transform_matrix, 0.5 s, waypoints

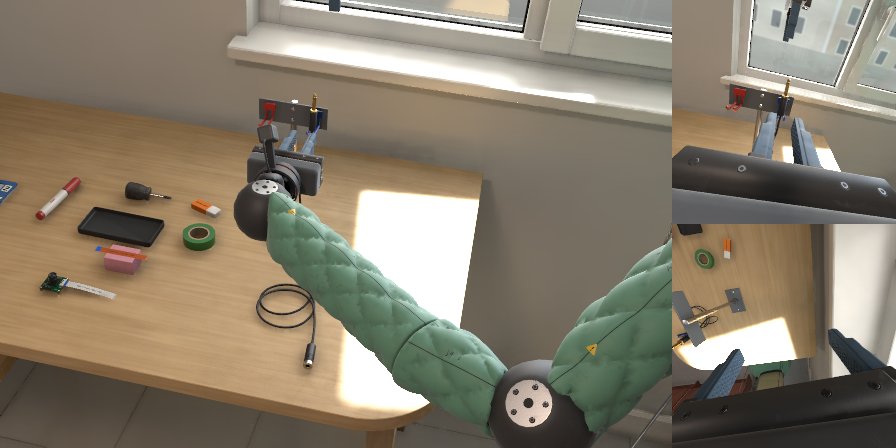R 777 -364 1223, -1 0 -100, 0 -100 0, 110. L 787 -45 1094, -9 -100 -2, -100 9 -1, 21. Camera 601 1125 1831, 8 -79 -61, -99 -14 5
right matrix: 1.000 -0.003 -0.007 0.777 -0.003 -1.000 -0.001 -0.364 -0.007 0.001 -1.000 1.223; gripper: 0.110
left matrix: -0.008 -0.996 -0.088 0.787 -0.020 0.088 -0.996 -0.045 1.000 -0.006 -0.021 1.094; gripper: 0.021

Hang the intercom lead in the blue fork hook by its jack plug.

right matrix: 1.000 -0.002 -0.006 0.777 -0.002 -1.000 0.000 -0.364 -0.006 0.000 -1.000 1.223
left matrix: -0.007 -0.996 -0.089 0.790 -0.018 0.089 -0.996 -0.016 1.000 -0.005 -0.019 1.094; gripper: 0.069
